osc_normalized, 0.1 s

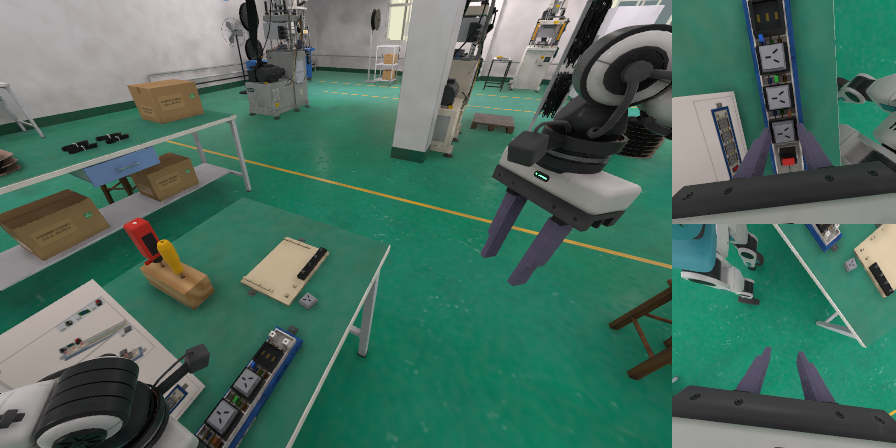R 351 -340 1108, 0 0 -100, 100 0 0, 48. L 293 186 850, 0 0 -100, -66 -75 0, 48. Base. Camera 154 -21 1391, 77 -19 -61, -24 -97 0

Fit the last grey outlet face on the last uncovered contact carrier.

[0.024, 0.033, -0.019, 0.000, 0.000, -0.069, 0.13, 0.000, 0.000, 0.031, 0.000, 0.000, 0.000, 0.25, 0.000, 0.000, 0.000]
